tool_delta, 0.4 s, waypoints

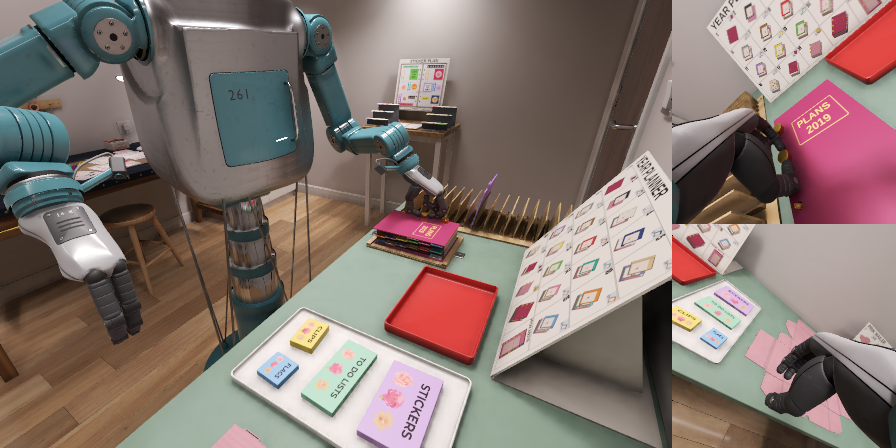R -259 264 305, 0 100 0, 73 0 -69, 33, tips 15 23 124, 21 71 125, 4 71 125. L 224 376 795, 0 100 1, -92 0 40, 9, tips 17 -30 107, 18 -62 107, 7 -45 63. Base. Camera 427, -1 44 90, 100 2 0

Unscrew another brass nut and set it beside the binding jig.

R500500500500500500501t500500500i500500500m500500500 L502499500500501603508t501505499i499493500m500502509 B500500500
